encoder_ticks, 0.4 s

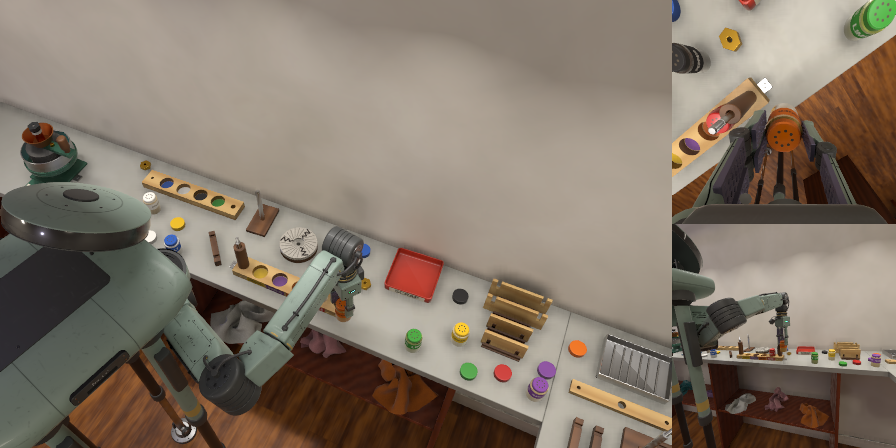R joints 110 108 -71 110 114 -100 29, 494 -330 135, 0 -1 -100, -40 -92 0, 40. Torso joints 618. Base. Camera -64 -782 1405, 46 39 -80, 63 -77 -1
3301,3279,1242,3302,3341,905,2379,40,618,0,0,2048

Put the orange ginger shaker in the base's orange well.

3294,3307,1331,3426,3438,903,2541,35,617,0,0,2048
